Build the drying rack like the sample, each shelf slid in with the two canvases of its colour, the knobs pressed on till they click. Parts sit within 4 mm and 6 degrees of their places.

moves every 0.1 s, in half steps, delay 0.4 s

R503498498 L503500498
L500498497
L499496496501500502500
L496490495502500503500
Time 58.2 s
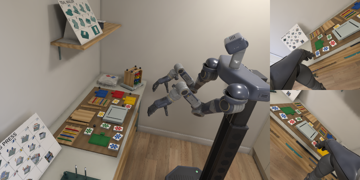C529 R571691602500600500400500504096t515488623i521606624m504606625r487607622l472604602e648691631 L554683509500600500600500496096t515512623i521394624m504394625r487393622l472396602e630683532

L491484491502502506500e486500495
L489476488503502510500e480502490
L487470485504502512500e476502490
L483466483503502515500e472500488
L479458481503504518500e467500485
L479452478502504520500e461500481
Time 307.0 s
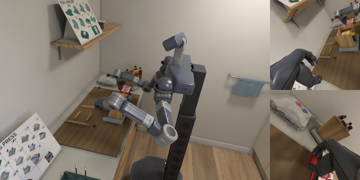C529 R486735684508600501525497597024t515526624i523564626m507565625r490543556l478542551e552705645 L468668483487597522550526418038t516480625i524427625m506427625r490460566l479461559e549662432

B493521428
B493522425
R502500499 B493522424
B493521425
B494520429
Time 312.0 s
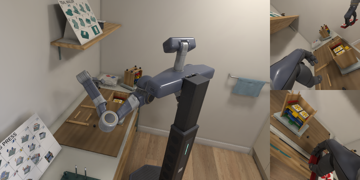C529 R552710622497600508401496513024t515526624i523564626m507565625r490543556l478542551e625717596 L445668543503597526490526404038t516480625i524427625m506427625r490460566l479461559e480662452

R482490451501452502500e493480542
R482492451501452502500e485482541
R481494450501452502500e480482537
R481496450501452502500e474482536
R481498450501450502500e470482534
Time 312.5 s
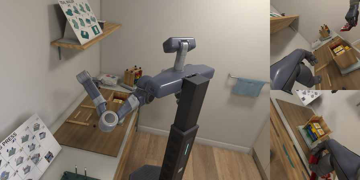C529 R545707607492599507408495462024t515526624i523564626m507565625r490543556l478542551e624712608 L445668543503597526490526404038t516480625i524427625m506427625r490460566l479461559e480662452

R482500451502450503500e466482532
R482502451502452503500
R482504451501452502500
R482504451501452502500
R480508455502456503500
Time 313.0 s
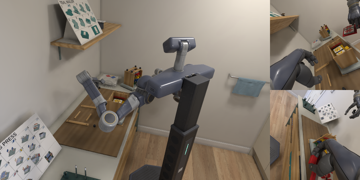C529 R540706595489599504431495428024t515526624i523564626m507565625r490543556l478542551e618708616 L445668543503597526490526404038t516480625i524427625m506427625r490460566l479461559e480662452

R477512462501462504500t506539483
R475514476500474503500
R476516490501486502500
R486512498500494500500
hold
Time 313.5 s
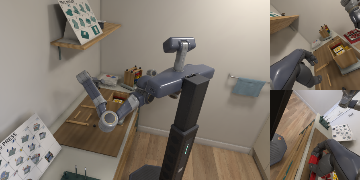C529 R534708582486599501469496405024t515526624i523564626m507565625r490543556l478542551e606703622 L445668543503597526490526404038t516480625i524427625m506427625r490460566l479461559e480662452

hold
R504498499500500503500
hold
R503498500
hold
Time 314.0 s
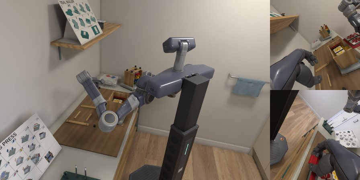C529 R529711580486599499479496402024t516526624i523565626m507565625r490543556l478542551e600702623 L445668543503597526490526404038t516480625i524427625m506427625r490460566l479461559e480662452

R503498500503498500500
R502498499504496499500
R493498500
R484498505
R475498506
R475498506
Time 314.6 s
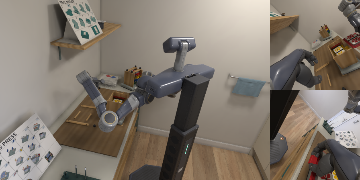C529 R529711580485599500480497402024t516526624i523565626m507565625r490543556l478542551e600702623 L445668543503597526490526404038t516480625i524427625m506427625r490460566l479461559e480662452

R485498503
hold
hold
hold
hold
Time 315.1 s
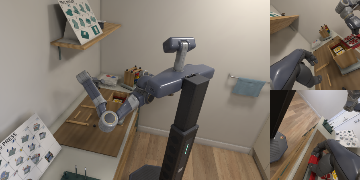C529 R523711581486599501480498402024t516526624i523565626m507565625r490543556l478542551e596699625 L445668543503597526490526404038t516480625i524427625m506427625r490460566l479461559e480662452

R487504502500500500500
R470506507499500498500
R457504509500500497500t504539483i498480493m498482492
R453504510500500497500
R453502510
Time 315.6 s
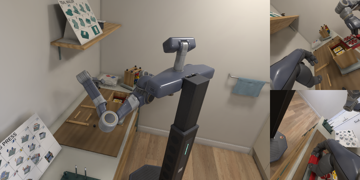C529 R522711581486599500481498402024t516526624i523565626m507565625r490543556l478542551e594698625 L445668543503597526490526404038t516480625i524427625m506427625r490460566l479461559e480662452

R455500510e465476506
R457498509e466474505
R458498511t505534484i496489495m502477489
R463500510
R467500509
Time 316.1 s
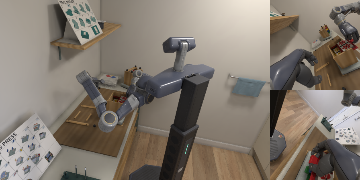C529 R509712584489599500481498402018t515530623i525559624m503568626r490543556l478542551e584693626 L445668543503597526490526404038t516480625i524427625m506427625r490460566l479461559e480662452

R475498506
R484498505t505532485i497488496m501475488
R492498503
hold
hold
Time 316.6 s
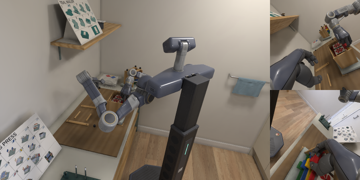C529 R499712586488599500481498402018t515531623i525559624m504569626r490543556l478542551e578689626 L445668543503597526490526404038t516480625i524427625m506427625r490460566l479461559e480662452

hold
R500500500500502500500t503525490i498491497m502481492
Rt501509498i499497499m501493498
Rt500499500i500501500m500501500
Rt500498500i500503500m500502500
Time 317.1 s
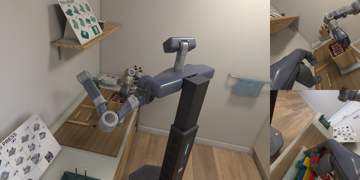C529 R498712586488599500481498402017t515531623i525559624m502568626r490543556l478542551e576687625 L445668543503597526490526404038t516480625i524427625m506427625r490460566l479461559e480662452

Rt500498500i500504500m499503500
Rt500497500i500505500m499504500
Rt500493500i500513501m502507499r500500503l500499504
Ri499514501m503503499r500499504l500499503
R502498499i498512500m504499499r500498507l501498506
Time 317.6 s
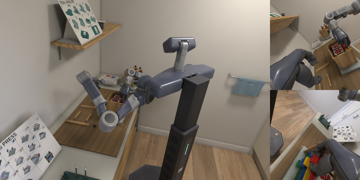C529 R498713586489599500481498402022t514528624i525560624m502571626r490543556l478542551e575687625 L445668543503597526490526404038t516480625i524427625m506427625r490460566l479461559e480662452

Rt501498501i498505500r500499504l500499503
Ri499499500r500501503l500500503
Ri500496500r500500502l500500502
Rm500499500r500500502
hold
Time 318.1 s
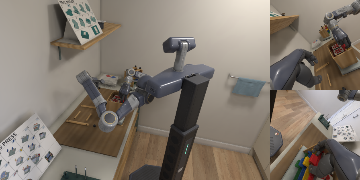C529 R497712586489599500481498402040t515521624i524577625m506574625r490541562l478540557e575687625 L445668543503597526490526404038t516480625i524427625m506427625r490460566l479461559e480662452

Rr500499502l501500501
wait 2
Rt500505500i500497500m500496500
Rt500506500i500496500m500495500
Rt500506500i500496500m500495500
Rt500505500i500496500m500495500
Rt500500499i500496500m500495500
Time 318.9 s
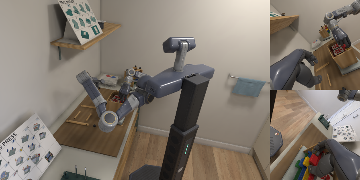C529 R497712586489599500480498402037t515521625i524573625m506573625r490540566l479539559e576687625 L445668543503597526490526404038t516480625i524427625m506427625r490460566l479461559e480662452

Rt501514496i499495499m500494498r500500499l500500499
Rt503529490i498489497m500488495r500500497l500500497
R503500500t504540482i498483494m499483491
Rt504538483r500500497l501500497
Ri498481494m499481491r500500497
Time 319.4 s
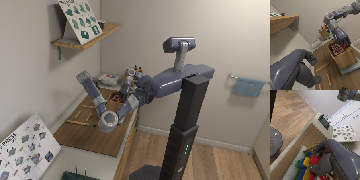C529 R498712586489599500481498402026t515526624i524567625m506566626r490540566l479540559e576687625 L445668543503597526490526404038t516480625i524427625m506427625r490460566l479461559e480662452

Rt505535484i497485495m500478490l501501498
Ri497489497m501477490r500500497l500500498
hold
Ri497492497m501476490r500501497l500500498
hold
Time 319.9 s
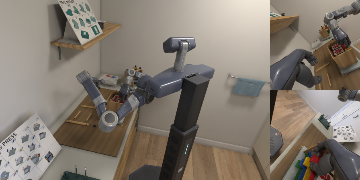C529 R498713586489599500481498402019t514531623i524560624m504569625r490540560l479540554e576687625 L445668543503597526490526404038t516480625i524427625m506427625r490460566l479461559e480662452

hold
Rm500476489r499501499l500501499
hold
hold
R499498498i497491497r500501499l500501499
R500498497
R499498496
R501498494
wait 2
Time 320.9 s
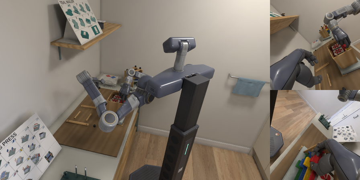C529 R498713586489599500481498402019t514531623i524560624m506569626r490542556l478542551e575687625 L445668543503597526490526404038t516480625i524427625m506427625r490460566l479461559e480662452

hold
Rt503518494i499496498m500487495
Rt501500500i500499500m500499500
Rt500499500i500502500m500501500
Rt500498500i500503500m500503500
Rt500498499i500504500m500504499
Rt500492500i500509501m500506500r500499502l500499501
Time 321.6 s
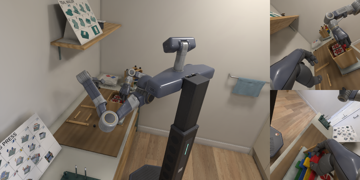C529 R498712585489599500481498402020t515531623i524561624m506569626r490542556l478542551e575688625 L445668543503597526490526404038t516480625i524427625m506427625r490460566l479461559e480662452

Ri500511502m500503500r500497503l501497503
Ri499511501m500499500r500499506l500499504
Ri499505501r500499504l500499503
Ri499500500r500500503l500501504
Rt501500501i500498500m500499500r500500502
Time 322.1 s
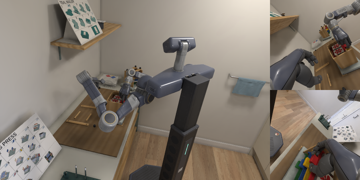C529 R498712585489599500481498402036t514522624i525570625m506576626r490541558l478540552e575688625 L445668543503597526490526404038t516480625i524427625m506427625r490460566l479461559e480662452

Ri500498500r500500502
Rr500500502l500500501
Rr500500502
Rr500500502
Rt500506500i500495500m500495500l501499502
hold
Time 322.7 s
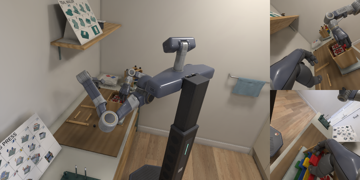C529 R498712585489599500481498402038t515521625i524573625m506573625r490540565l478540558e575688625 L445668543503597526490526404038t516480625i524427625m506427625r490460566l479461559e480662452

Rt500506500i500494500m500495500
Rt500505500i500494500m500495500
Rt500500499i500499500m500495500
Rt500509498i499496499m500497499
Rt502524493i498489497m500491496r500501498l500500498
Rt504537485i498482494m499485493r500500497
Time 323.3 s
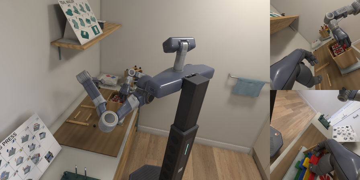C529 R498712585489599500481498402028t515526625i524568626m506568626r490540566l479539560e575688625 L445668543503597526490526404038t516480625i524427625m506427625r490460566l479461559e480662452

Rt505539483i497480493m499482492r500500497l501500497
Rt505538482m499479490r500500497
Rt505536483i497488495m500477489r500500497l501501498
Rr500500497l500500498
Rr500500497l500500498
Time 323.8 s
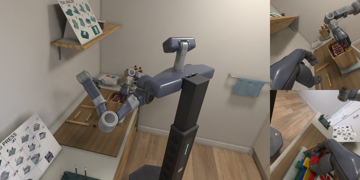C529 R498712585489599500481498402019t515530624i524561624m505568626r490540563l479539558e576688625 L445668543503597526490526404038t516480625i524427625m506427625r490460566l479461559e480662452

hold
Ri498489496r500501497l500501498
hold
hold
Rm499476489r499501499l500501498
hold
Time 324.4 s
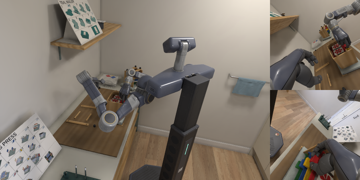C529 R498712585489599500481498402019t514531624i524560624m506568626r490540559l479540554e575688625 L445668543503597526490526404038t516480625i524427625m506427625r490460566l479461559e480662452

R499500498
R498500497i498492497m502475488r500501499
hold
hold
R499498498
hold
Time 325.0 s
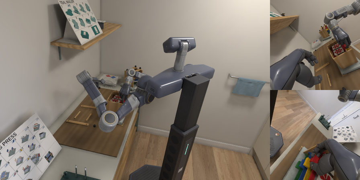C529 R498713585489599500481498402017t514531624i524558623m503568626r490542557l478542551e575688625 L445668543503597526490526404038t516480625i524427625m506427625r490460566l479461559e480662452

hold
Rt502519494i498496499m499487495
Rt500499500i500499500m500499500
Rt500499500i500501500m500501500
Rt500498500i500503500m500502500
Rt500498500i500505500m500503500
Rt500492500i501511501m500507500r500499502l500499501
